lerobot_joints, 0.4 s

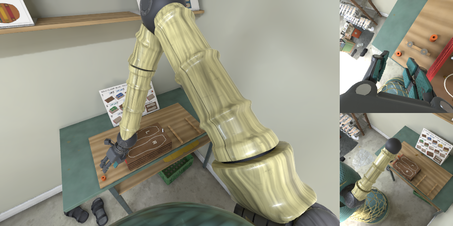R joints 124 0 24 122 -41 15 33, 579 93 158, 14 54 -83, 37 -80 -47, 48. Torso joints 790. Base. Camera 126 -38 844, 67 -32 -68, -43 -90 0
{"j1.pos": 123.5, "j2.pos": 0.2, "j3.pos": 24.5, "j4.pos": 122.4, "j5.pos": -41.0, "j6.pos": 15.5, "j7.pos": 32.7, "grip.pos": 43, "t1.pos": 789.8, "forward.pos": 0.0, "left.pos": 0.0, "turn_left.pos": 0.0}

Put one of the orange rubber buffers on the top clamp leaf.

{"j1.pos": 127.5, "j2.pos": -14.6, "j3.pos": 29.3, "j4.pos": 111.3, "j5.pos": -37.8, "j6.pos": -12.8, "j7.pos": 33.3, "grip.pos": 43, "t1.pos": 789.6, "forward.pos": 0.0, "left.pos": 0.0, "turn_left.pos": 0.0}
